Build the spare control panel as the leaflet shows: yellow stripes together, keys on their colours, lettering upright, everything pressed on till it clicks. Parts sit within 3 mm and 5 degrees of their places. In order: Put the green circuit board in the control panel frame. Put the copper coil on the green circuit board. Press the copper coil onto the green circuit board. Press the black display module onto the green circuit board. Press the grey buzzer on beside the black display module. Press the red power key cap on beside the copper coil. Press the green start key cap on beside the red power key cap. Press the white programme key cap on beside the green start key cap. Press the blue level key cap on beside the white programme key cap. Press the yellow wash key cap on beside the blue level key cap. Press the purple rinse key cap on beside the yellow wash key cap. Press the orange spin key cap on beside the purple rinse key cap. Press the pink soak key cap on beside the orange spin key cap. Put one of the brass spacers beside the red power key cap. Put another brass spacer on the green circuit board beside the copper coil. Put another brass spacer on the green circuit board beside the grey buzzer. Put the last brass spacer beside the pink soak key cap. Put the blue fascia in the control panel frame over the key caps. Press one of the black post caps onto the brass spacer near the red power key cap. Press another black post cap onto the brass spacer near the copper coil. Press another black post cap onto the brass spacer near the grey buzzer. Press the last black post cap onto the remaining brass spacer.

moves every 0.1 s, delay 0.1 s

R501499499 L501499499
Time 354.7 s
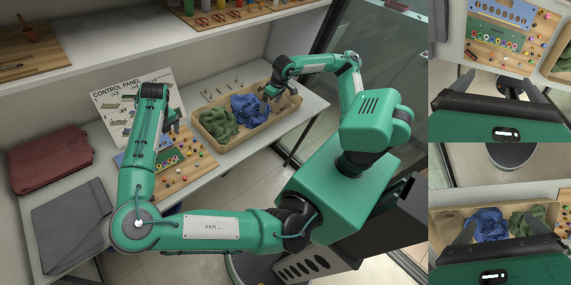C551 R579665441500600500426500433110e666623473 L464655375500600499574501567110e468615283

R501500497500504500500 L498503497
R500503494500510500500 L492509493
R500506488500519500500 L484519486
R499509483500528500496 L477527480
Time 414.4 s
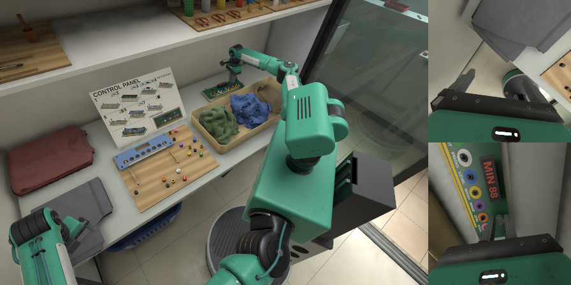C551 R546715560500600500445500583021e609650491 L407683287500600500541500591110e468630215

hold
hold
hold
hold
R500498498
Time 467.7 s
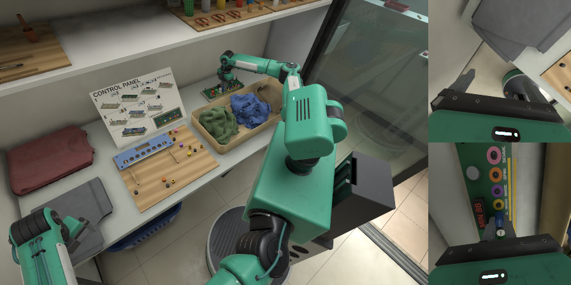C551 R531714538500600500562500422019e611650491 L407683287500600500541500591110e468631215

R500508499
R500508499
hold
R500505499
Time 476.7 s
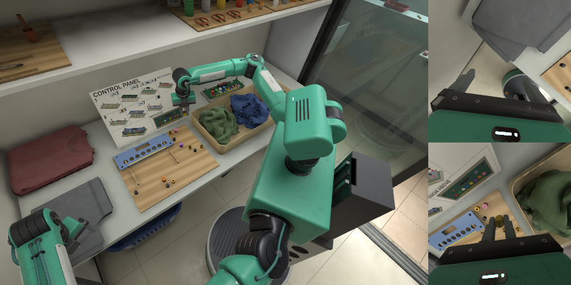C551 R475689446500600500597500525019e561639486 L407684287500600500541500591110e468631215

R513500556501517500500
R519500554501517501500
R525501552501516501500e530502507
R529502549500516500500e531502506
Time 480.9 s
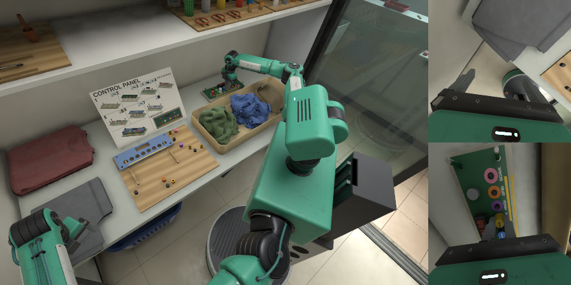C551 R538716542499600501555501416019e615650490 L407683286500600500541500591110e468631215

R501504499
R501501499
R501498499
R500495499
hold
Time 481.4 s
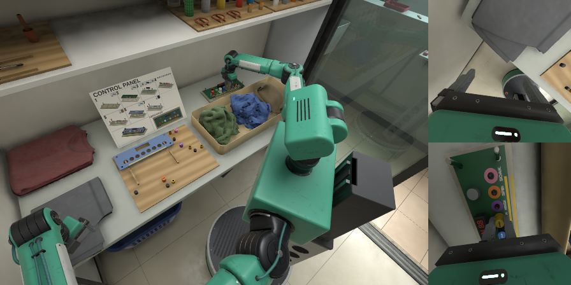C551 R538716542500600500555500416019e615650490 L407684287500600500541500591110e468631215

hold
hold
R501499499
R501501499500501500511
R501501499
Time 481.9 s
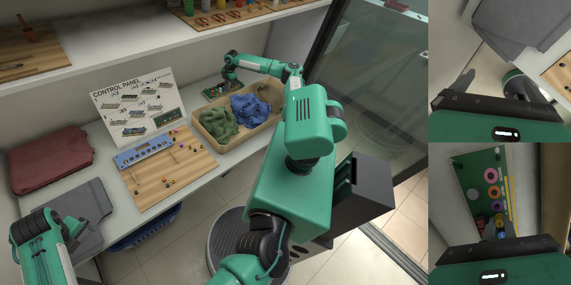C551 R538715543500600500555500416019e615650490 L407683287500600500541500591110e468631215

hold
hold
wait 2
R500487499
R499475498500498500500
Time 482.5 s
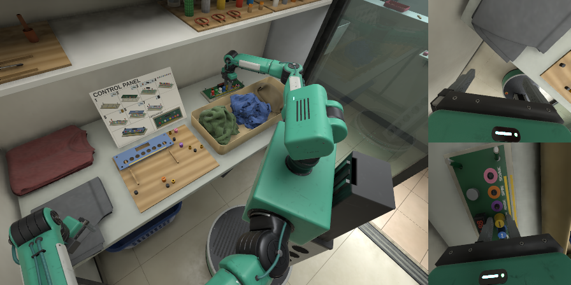C551 R538716543500600500554500416030e614650490 L407683287500600500541500591110e468631215

R493465491500492500500
R485463483500485500500
R473470472500479500500
R465482464500474500500e482493503
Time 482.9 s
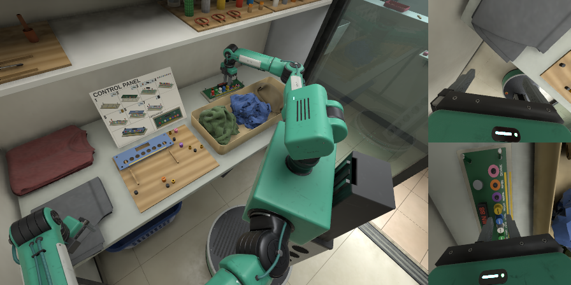C551 R534704539500600500563500422030e614649490 L407683287500600500541500591110e468631215

R461490460500472500500e479493503
R461492460500472500500
R462493460500472500500
R461492460499472500500
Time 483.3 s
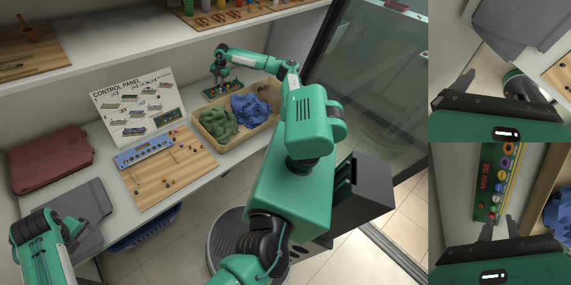C551 R519698524500600500588500452030e607646491 L407684287500600500541500591110e468631215

R461493459499472500500
R461493458500472500500
R463494458500473501500e466494500
R464494458499473501500e465494499
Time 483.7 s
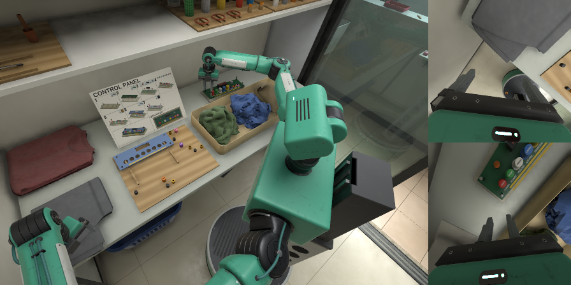C551 R503696507501600500600499491030e595645492 L407683287500600500541500591110e468631215

R466495457499472500500e465493497
R466496455500472500500
R468496454500472501500
R470496452500472501500
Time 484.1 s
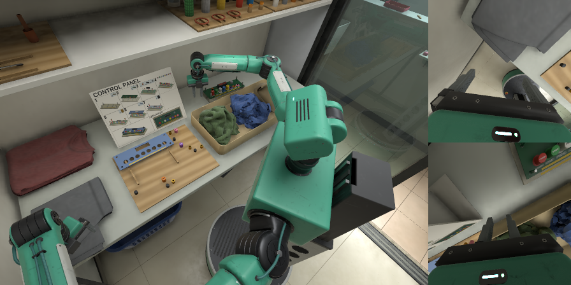C551 R488694489501600500595499530030e581643491 L407684287500600500541500591110e468632215

R475499450500472500500
R479499449499473500500
R483499447499472500500
R487499446500472501500
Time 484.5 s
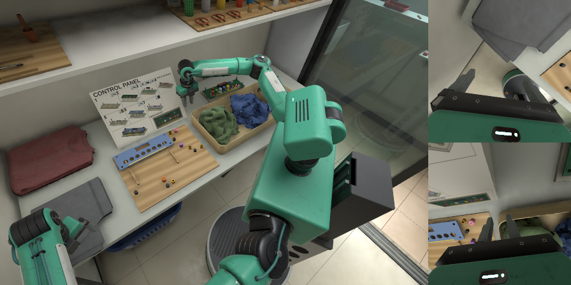C551 R477693471500600501578499562030e568642488 L407683287500600500541500591110e468631215

R491499444500472501500e471497490
R494499444499472500500e474494490
R497499444499473500500e473498489
R499501444499473500500e471501487
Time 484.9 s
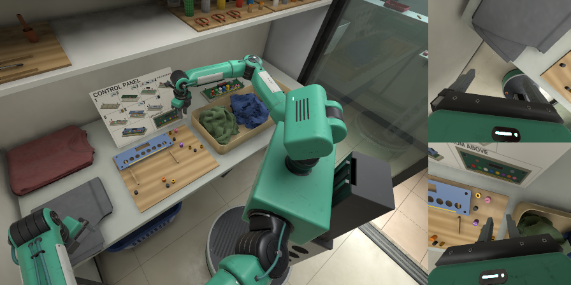C551 R472693445500600500543500590030e557640484 L407683287500600500541500591110e468631215

R500509447500472500500
R500520454500472500500
R500534467499473500500
R501542481499475500500
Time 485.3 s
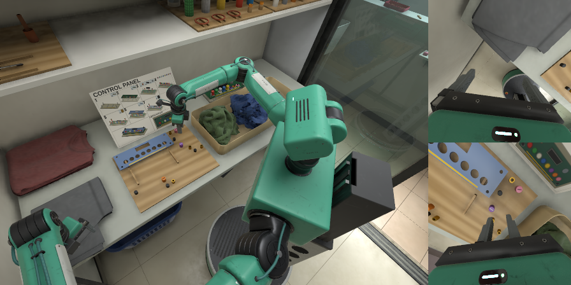C551 R471697423500600501504499600030e546642479 L407684286500600500541500591110e468631215

R502538492499480500500
R502527498499486501500
R501513500500493501500
hold
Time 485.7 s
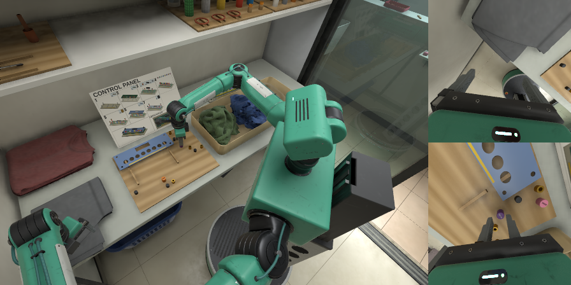C551 R471712418500600500475500597030e542650478 L407684287500600500541500591110e468631215

R501500500500500500500
hold
hold
R501504501
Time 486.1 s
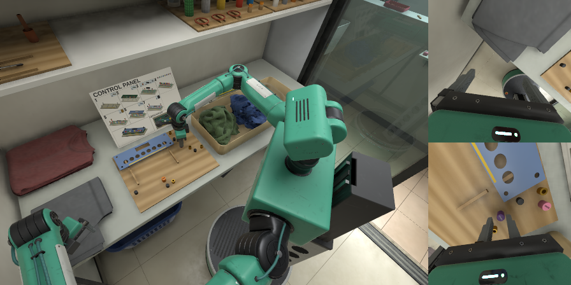C551 R471714418500600500473500596030e542650478 L407683286500600500541500591110e468631215

R501509501
R501513501
R501512501
R501509501
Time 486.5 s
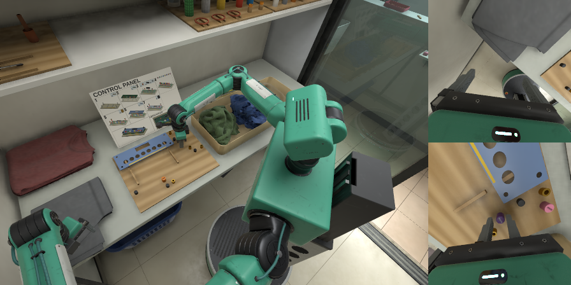C551 R471717418500600500473500596030e542652478 L407684286500600500541500591110e468631215

R501505500
R501502500
hold
hold
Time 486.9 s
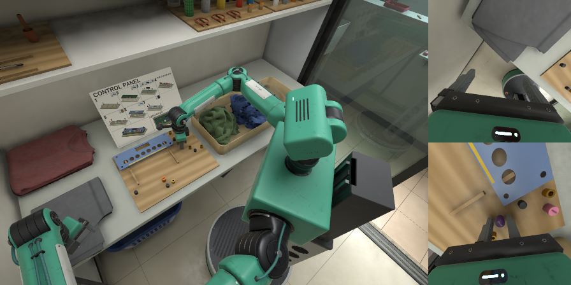C551 R471720418500600500473500596030e542653478 L407684286500600500541500591110e468631215

R502499500500500500470
hold
hold
hold
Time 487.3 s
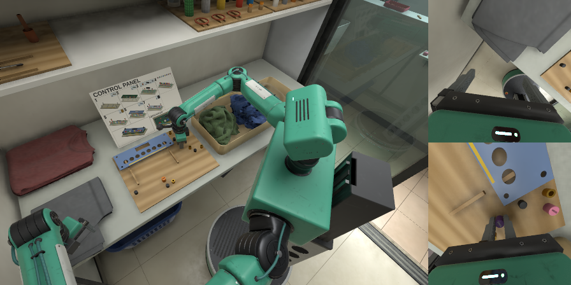C551 R471720418500600500473500596019e542653478 L407684286500600500541500591110e468631215

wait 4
R502500501e501497501
hold
hold
hold
R501487501
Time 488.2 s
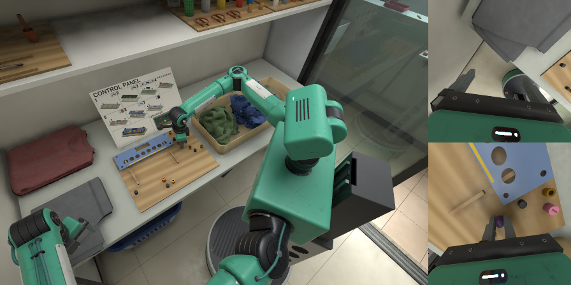C551 R471720418500600500473500596019e542652478 L407683286500600500541500591110e468631215

R501472501
R501457503
R502449507
R502446517
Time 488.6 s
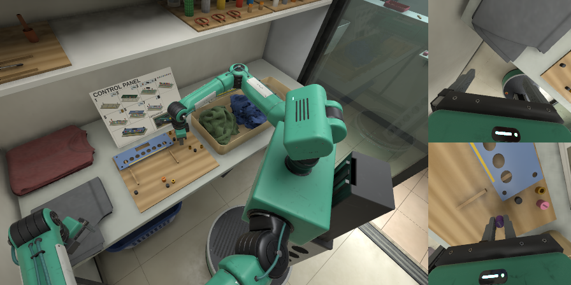C551 R471711419500600500473500596019e543648478 L407684286500600500541500591110e468631215

R503451528500501500500
R504466541
R505480551e525492511
R506491557
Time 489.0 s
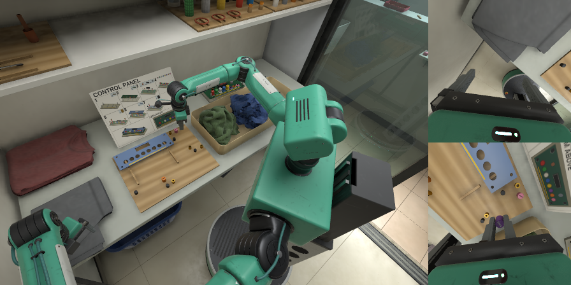C551 R472691430500600500473500596019e550641481 L407684286500600500541500591110e468631215

R507497559500501500500
R509500558
R512500558
R516499557
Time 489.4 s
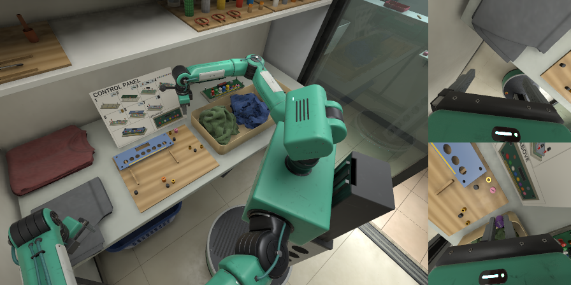C551 R474689454500600499474501597019e562641486 L407683287500600500541500591110e468631215

R520499555e526500507
R525500553501501500500
R528500551
R532501549
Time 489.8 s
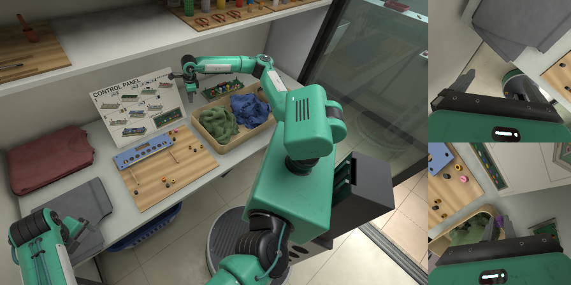C551 R482689477500600500475500597019e574642490 L407683287500600500541500591110e468631215

R535503548
R537505546500501500500
R539506544
R540507542
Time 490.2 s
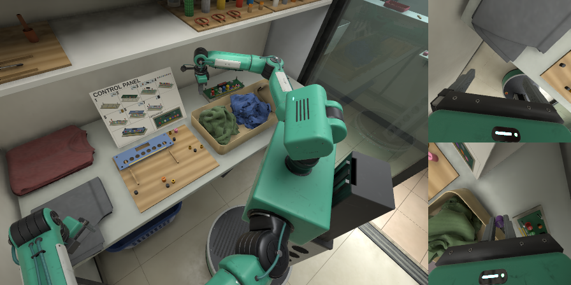C551 R494690495500600500475500597019e589644492 L407683287500600500541500591110e468631215

R541508542
R541509541e529502498
R541509540500501500500
R542509539
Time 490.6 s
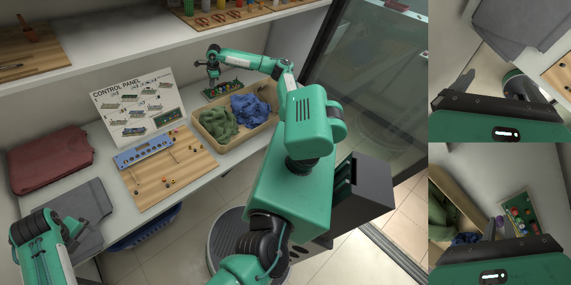C551 R512695515500600500476500597019e602646492 L407683287500600500541500591110e468631215

R542510539
R542510540
R542510539
R540514537501501500500
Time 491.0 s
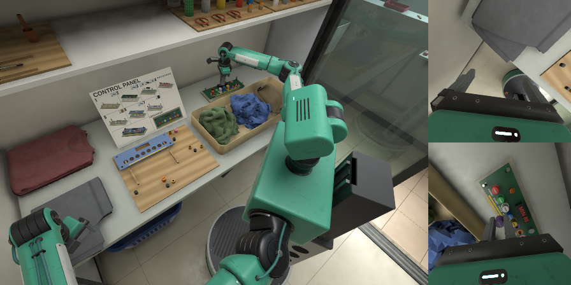C551 R529699532500600499476501597019e613648491 L407683287500600500541500591110e468631215

R536518533
R524521522
R513520511
R504512503
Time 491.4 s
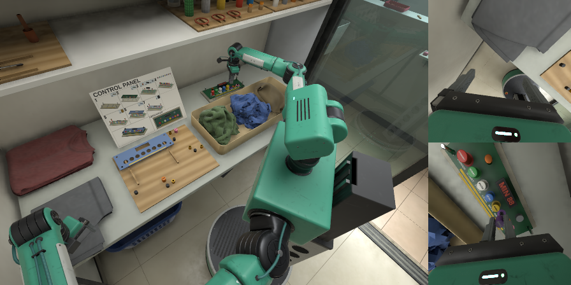C551 R543707546500600500477500597019e618650490 L407683287500600500541500591110e468631215

hold
R500499498
hold
R501499499
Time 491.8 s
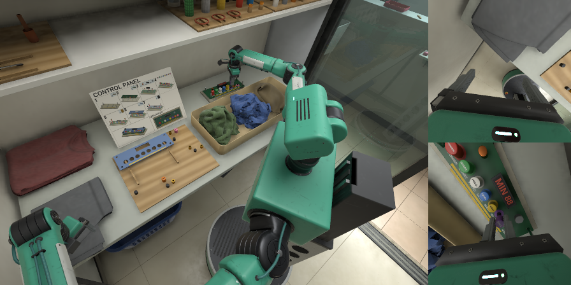C551 R544710547500600500477500597019e618650489 L407683287500600500541500591110e468631215

hold
R500498499
R499498498
hold
hold
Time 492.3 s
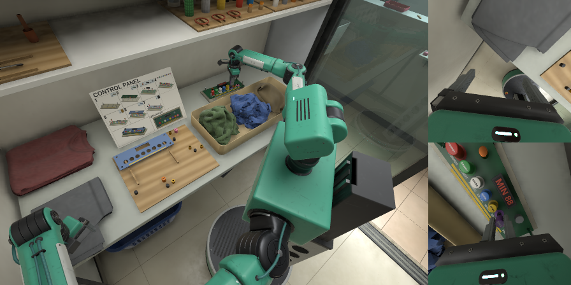C551 R544710547500600500477500597019e618650489 L407683287500600500541500591110e468631215

hold
R501503499
R501508498500501500500
R501509498
R500507499
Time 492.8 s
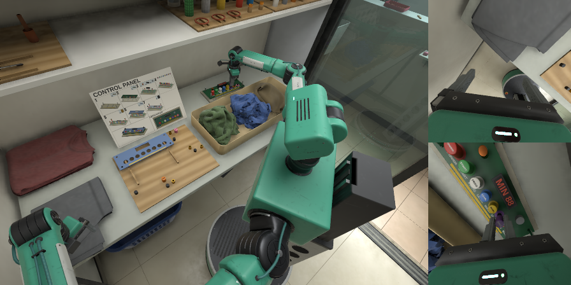C551 R544712547500600500478500597019e618650489 L407683287500600500541500591110e468631215

R500506499
R501506499
R501506499
R501506499
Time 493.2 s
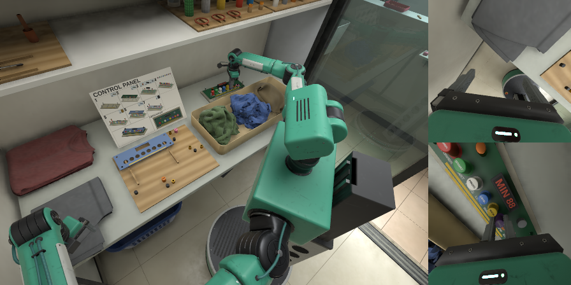C551 R544715547500600500478500598019e617651490 L407683287500600500541500591110e468631215

R501507499
R501508499
hold
hold
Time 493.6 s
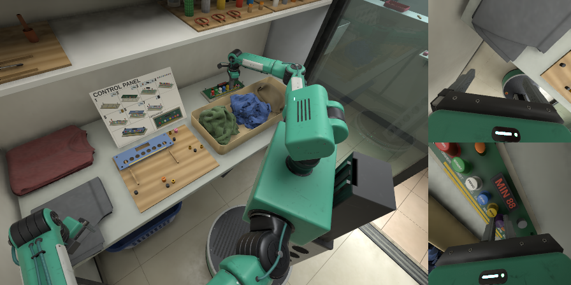C551 R544716547500600501478499598019e617651490 L407683286500600500541500591110e468631215

R501505499
R501502499
R501499499
R501497499
R501496499
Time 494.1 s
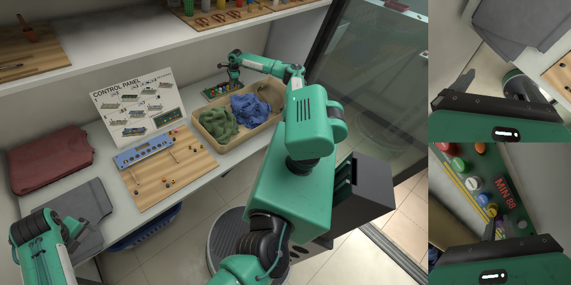C551 R544716547500600500478500598019e617651490 L407684287500600500541500591110e468631215

hold
hold
hold
R500500499
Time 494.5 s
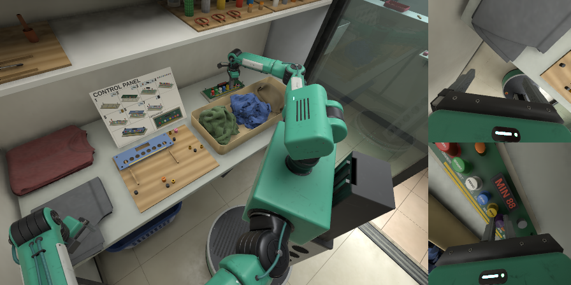C551 R544715547500600500478500598019e617651490 L407683287500600500541500591110e468631215

R500502499500500500512
hold
hold
hold
